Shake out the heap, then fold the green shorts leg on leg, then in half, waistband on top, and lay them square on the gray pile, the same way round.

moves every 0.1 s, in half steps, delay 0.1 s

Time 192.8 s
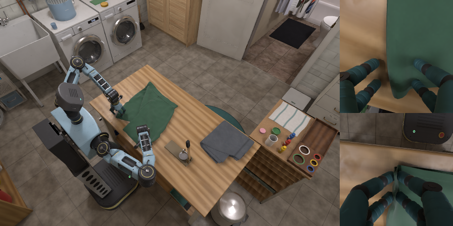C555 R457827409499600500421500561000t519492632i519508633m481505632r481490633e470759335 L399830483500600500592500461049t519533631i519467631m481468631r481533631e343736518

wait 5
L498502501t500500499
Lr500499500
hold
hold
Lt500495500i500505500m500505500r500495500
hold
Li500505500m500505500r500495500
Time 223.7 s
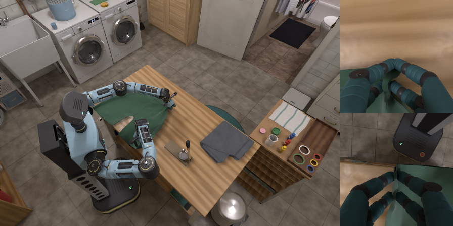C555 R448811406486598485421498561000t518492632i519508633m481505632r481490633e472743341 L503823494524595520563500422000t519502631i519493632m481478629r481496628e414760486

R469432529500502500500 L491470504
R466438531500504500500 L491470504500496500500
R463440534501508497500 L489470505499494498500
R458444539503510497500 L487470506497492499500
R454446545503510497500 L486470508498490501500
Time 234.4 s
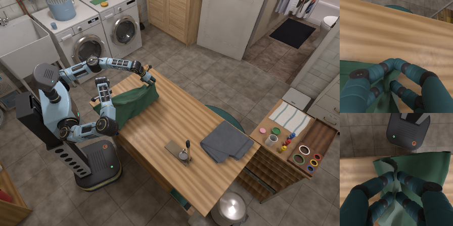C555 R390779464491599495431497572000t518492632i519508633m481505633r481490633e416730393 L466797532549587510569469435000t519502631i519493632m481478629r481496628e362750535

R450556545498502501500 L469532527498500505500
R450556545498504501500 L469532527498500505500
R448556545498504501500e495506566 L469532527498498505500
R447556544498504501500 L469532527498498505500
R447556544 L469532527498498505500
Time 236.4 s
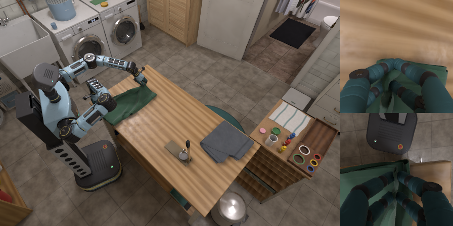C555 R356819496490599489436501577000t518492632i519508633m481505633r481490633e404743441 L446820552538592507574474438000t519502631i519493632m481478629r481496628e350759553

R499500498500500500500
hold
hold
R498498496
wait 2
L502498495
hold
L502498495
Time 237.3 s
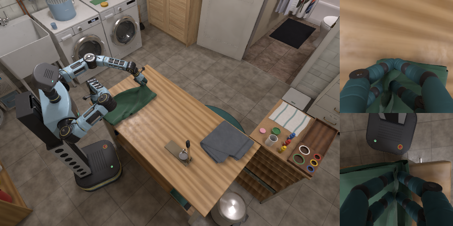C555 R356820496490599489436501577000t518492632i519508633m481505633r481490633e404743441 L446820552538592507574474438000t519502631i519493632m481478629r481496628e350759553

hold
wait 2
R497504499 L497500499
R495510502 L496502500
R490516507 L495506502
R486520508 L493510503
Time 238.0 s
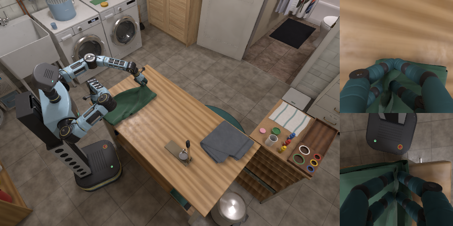C555 R356820496490599489436501577000t518492632i519508633m481505633r481490633e403744442 L447821552538592507574474438000t519502631i519493632m481478629r481496628e350759553

R483520512 L492512506
R482520513e482506519 L491514504
R479516516e479510523 L491514504500498500500
R479514516e480508520 L491512504
R481510515 L494510505
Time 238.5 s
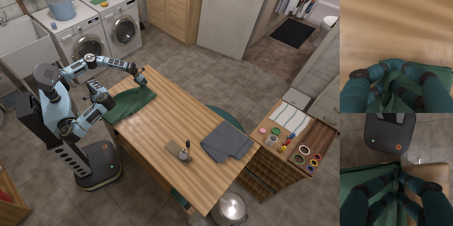C555 R353824499490599489436502577000t518492632i519508633m481505633r481490633e400746445 L445823553538592507574474438000t519502631i519493632m481478629r481496628e349760554

R485506511 L495508504
R490502507 L496504502
hold
hold
hold
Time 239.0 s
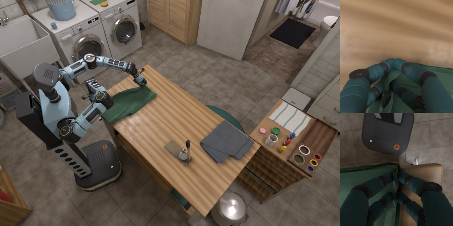C555 R350826502490599489436502577000t518492632i519508633m481505633r481490633e398747448 L445825554538592507575474439000t519502631i519493632m481478629r481496628e348761554

hold
hold
R500500496
R499500494
hold
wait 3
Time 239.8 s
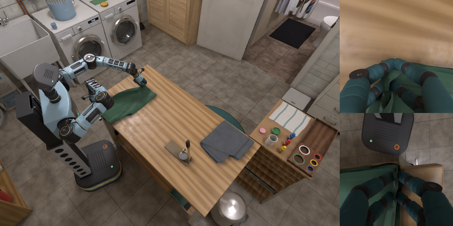C555 R350826501490599490436501577000t518492632i519508633m481505633r481490633e398747448 L445825554538592507575474439000t519502631i519493632m481478629r481496628e348761554

Rt500524485i500465475m500467475r500534476 Lt499481487i500533477m500528487r500479483
Rt500506494i500486490m500488490r500514490 Lt499499496i500512491m500515495r500500496
Rt500487498i500511497m500514498r500491497 Lt500514500i500488499m500499501r500524503
Rt500482500i500520499m500522500r500484499 Lt500519501i500480500m500494502r500530504
Rt500480501i500523500m500524500r500480500 Lt500519501m500491502r500530502
Rt500490500i500514500m500514500r500488500 Lt500514501i500487501r500517501
Rt500497500i500505500m500505500r500495500 Lt500507500m500497500r500506500
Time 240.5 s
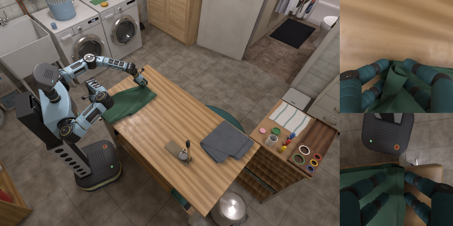C555 R350826501490599489436501577036t518473631i519525631m481525631r481475631e398747448 L445825555538592507575474439030t519523631i519476631m481474631r481526631e348761554

hold
R499498498t500501500 L497498499r500499500
R496498502503500503500 L494498501r500499500
R495498502504500505500r500501500 L493498503r500499500
R493498503507500506500 L491498504
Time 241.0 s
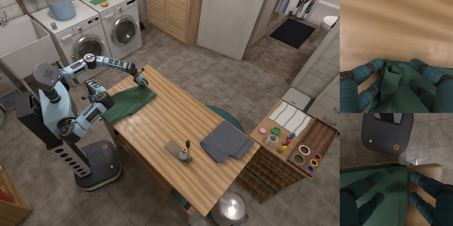C555 R350826502489599490436501577039t518473631i519528631m481528631r481472631e398747448 L444825555538592507575474439038t519527631i519473631m481472631r481528631e348761554

R493498503507500506500 L491498504
R493496503508500507500 L491498504
R493496503508500507500 L491498504
R493498503508500507500 L491498504
R493498503505500506500 L491498504
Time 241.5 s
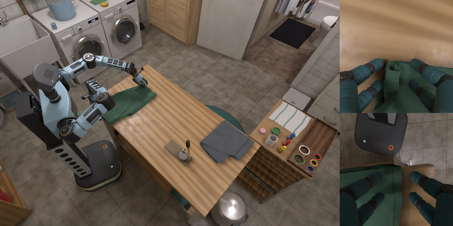C555 R349825503484599495436494577039t518473631i519528631m481528631r481473631e400748447 L443825556538592507575474439038t519527631i519473631m481472631r481528631e347761556

R494498505505500506500 L491498504
R490498507508500507500 L488498508
R485498511508500507500 L485498511
R482498513509500509500 L482498515
R481498515509500509500 L481498515
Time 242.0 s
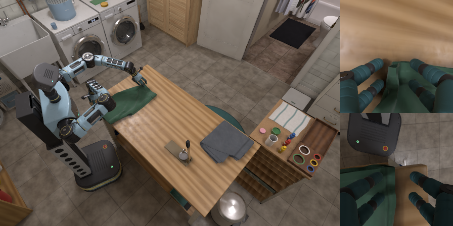C555 R347825505480598499437487576039t518473631i519528631m481528631r481473631e401749446 L441825558538592507575474439038t519527631i519473631m481472631r481528631e345760557

R481498515509500509500 L479498516
R481498515510500508500 L479498516
R481492515510500508500 L480492514
R483484512508502507500 L482484515
R488468508505502506500e501490497 L484468509
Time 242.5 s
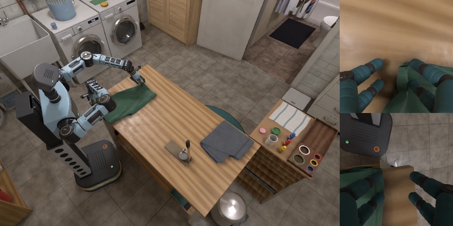C555 R342824509473596506438478575039t518473631i519528631m481528631r481473631e401752446 L437824562538592507574474438038t519527631i519473631m481472631r481528631e340760560

R493454503 L490454507
R497444499503500501500 L493444503e496470502
R502440495 L496438500e496470500
R503452492 L497450497
R504470494 L498468496
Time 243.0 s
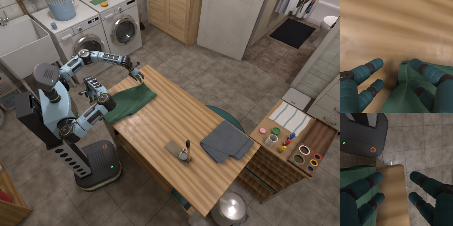C555 R342815510472596508439476575039t518473631i519528631m481528631r481473631e401748445 L435815564538592507574474438038t519527631i519473631m481472631r481528631e338756561

hold
R501496497
hold
hold
R508498488499498498500t500493500i500507500m500507500r500492500
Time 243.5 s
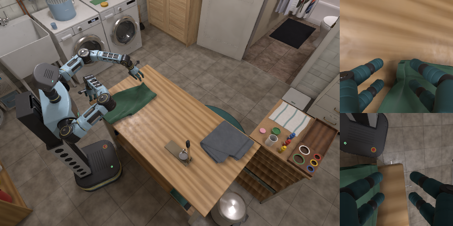C555 R342813510472596507439476575039t518473631i519528631m481528631r481473631e402747444 L435813564538592507575474439038t519527631i519473631m481472631r481528631e338754561

R516498477500498496500t500490500i500509500m500510500r500490500
R529498463499496494500
R540498449500496489500i500505500m500505500e527480463
R555496433499494487500e534474449
R566496422497492484500e538470439
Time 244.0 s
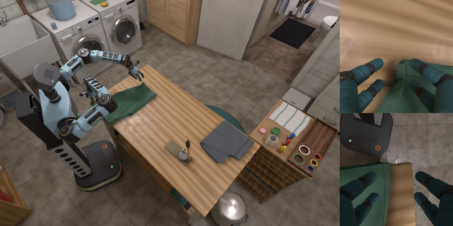C555 R347812504475597507436478574057t518463631i519536631m481537631r481464631e405745440 L435813564538592507575474439038t519527631i519473631m481472631r481528631e338754561

R573498414497492484500e540472429
R577498412496492482500
R577500412496492482500
R577500412496494482500
R577502412498496481500
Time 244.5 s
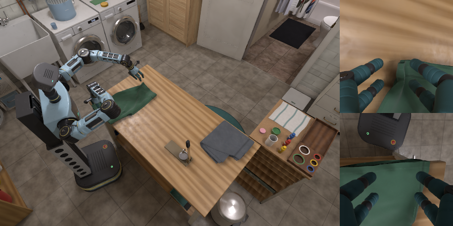C555 R363812487486599505430487571058t518463631i519537631m481537631r481463631e413739426 L435813564538592507575474439038t519527631i519473631m481472631r481528631e338754561

R577506412498498481500e523480410
R577512412501500482500e519484406
R576514415501500482500e514488406
R570516422501500484500e509496414
R562516432500500485500
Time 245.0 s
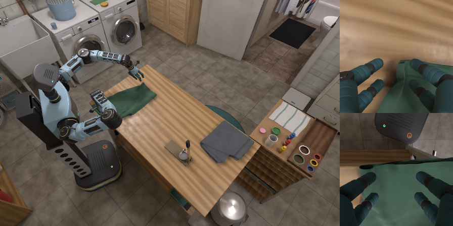C555 R379814470498600506429495570058t518463631i519537631m481537631r481463631e418736407 L435813563538592507575474439038t519527631i519473631m481472631r481528631e338754561

R549514447499500487500
R535510460
R520506476
hold
hold
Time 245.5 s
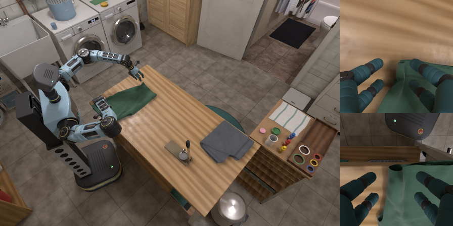C555 R387816461505600506428499570058t518463631i519537631m481537631r481463631e419736394 L435813563538592507575474439038t519527631i519473631m481472631r481528631e338754561

hold
hold
R498500501503502501500
R500502504504504505500
R501506508509506509500
R501508513510506513500
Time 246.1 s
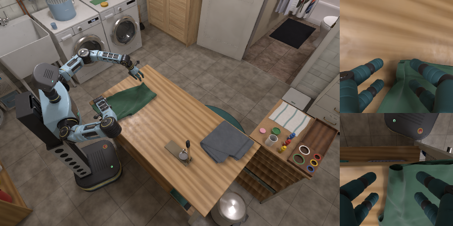C555 R387817462503600507430497571058t518463631i519537631m481537631r481463631e419737393 L435813563538592507575474439038t519527631i519473631m481472631r481528631e338754561

R500510515515508518500
R500512520516510521500
R501512522519510522500
R502512523520512524500
R500512520517510523500
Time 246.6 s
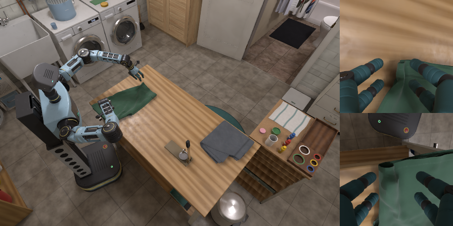C555 R388819465491598517435481574058t518463631i519537631m481537631r481463631e420742389 L435813563538592507575474439038t519527631i519473631m481472631r481528631e338754561

R499510518515508519500
R499508513511506515500
R500506511509506511500
hold
hold
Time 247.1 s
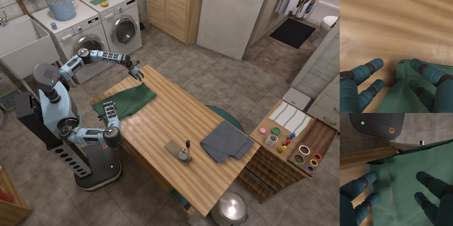C555 R388821469480594527443466575058t518463631i519537631m481537631r481463631e421748384 L435813563538592507575474439038t519527631i519473631m481472631r481528631e338754561

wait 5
R497500499
hold
hold
R497502499
R496506502
R495510502
R495512502
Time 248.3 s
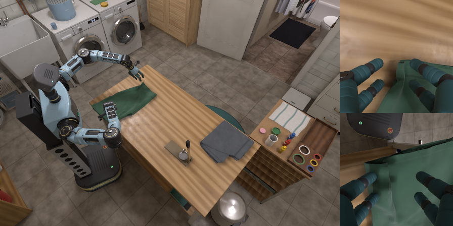C555 R387822470480594527443466575058t518463631i519537631m481537631r481463631e421749385 L435813563538592507575474439038t519527631i519473631m481472631r481528631e338754561

R495512502
R495514502
R495514502e502500510
R495514502
R495512502
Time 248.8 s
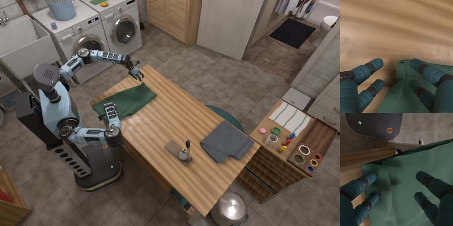C555 R387824470480594527443466575058t518463631i519537631m481537631r481463631e421750386 L435813563538592507575474439038t519527631i519473631m481472631r481528631e338754561

R495512502
R496512500
R499498498r500499501
Rt501499501
R499494498
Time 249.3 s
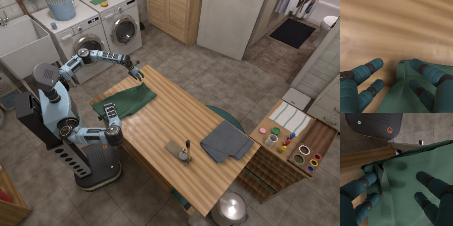C555 R386826471480594527443466575057t518464631i519537631m481537631r481464631e422750388 L435813563538592507575474439038t519527631i519473631m481472631r481528631e338754561

hold
Rr500499500
hold
R497500499r500499500
R497502499t500500499
R497504499
R498506496
R500506496
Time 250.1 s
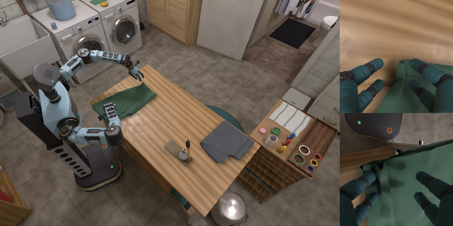C555 R386826471480594527443466575058t519463631i519537631m481537631r481463631e422750388 L435813563538592507575474439038t519527631i519473631m481472631r481528631e338754561

R503504492t499499500
R507504490r500498499
R509502487
R509502487
R509502487r500496500
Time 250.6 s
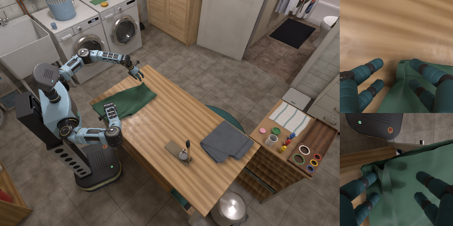C555 R387826470480594527443466575057t518464631i519537631m481537631r481464631e422750386 L435813563538592507575474439038t519527631i519473631m481472631r481528631e338754561

R509500487
R509500487t501498501
R509500487r500497501
R508500490
R507500490
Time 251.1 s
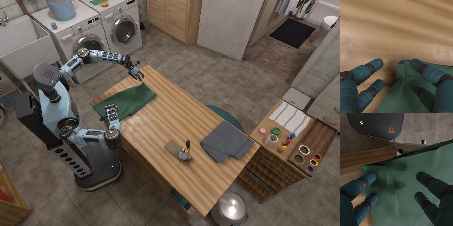C555 R389827468480594527443466575059t519462631i519537631m481537631r481462631e421751382 L435813563538592507575474439038t519527631i519473631m481472631r481528631e338754561

R504500494
Ri500499500m500499500r500499500
Rt500504499i500493499m500493499r500506499
Rt500508499i500488499m500488499r500512499
hold
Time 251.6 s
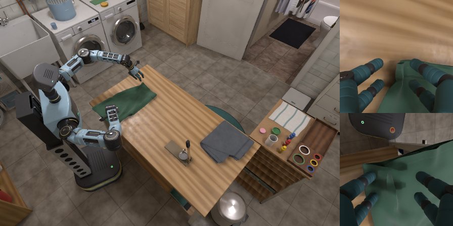C555 R390827467480594527443466575057t519462631i519535631m481535631r481463631e421751381 L435813563538592507575474439038t519527631i519473631m481472631r481528631e338754561

Rt500506499
Rt500505500i500495500m500495500r500505500
Ri500497500m500497500r500503500
Rt500503500
hold
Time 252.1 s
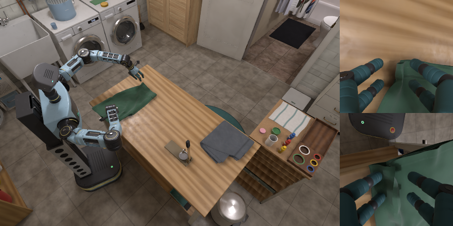C555 R390827467480594527443466575034t519473630i519523630m481523630r481475630e421751381 L435813563538592507575474438038t519527631i519473631m481472631r481528631e338754561

Rt500502500m500499500r500501500
hold
Rt500500501i500501500m500501500r500500501
Rt500496501i500505501m500505501r500496501
R499498498t500492501i500510501m500511501r500491501
Rt500491500i500511501m500512501r500490500
Rm500509500
Ri500505500
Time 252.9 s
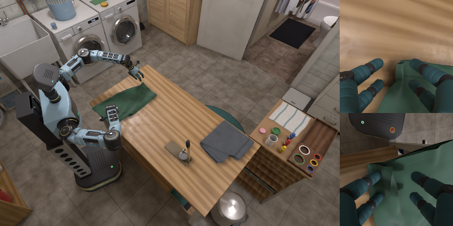C555 R390827467480594527443466575048t519467632i519531631m481531631r481469631e421751381 L435813563538592507575474439038t519527631i519473631m481472631r481528631e338754561

hold
hold
Rr500499500
hold
R497498499
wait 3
R499496498
R499488498
R500478500
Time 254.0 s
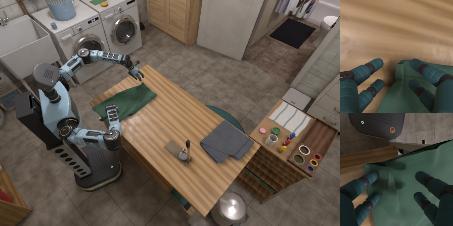C555 R390826467480594527443466575055t519464631i519536631m481536631r481465631e421751381 L435813563538592507575474439038t519527631i519473631m481472631r481528631e338754561

R501470502
R504460505
R510450508500498500500
R518444516502500499500e495476504
R529444524502504495500
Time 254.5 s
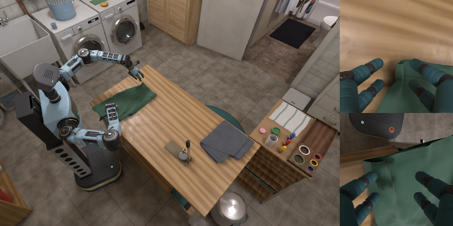C555 R391820467480594527443466575055t519464631i519536631m481536631r481465631e420748380 L435813563538592507575474439038t519527631i519473631m481472631r481528631e338754561

R540448535501510488500
R551454545501512484500
R562460555501514484500
R573466564501514484500e502478552
R577472568501514484500e502482558
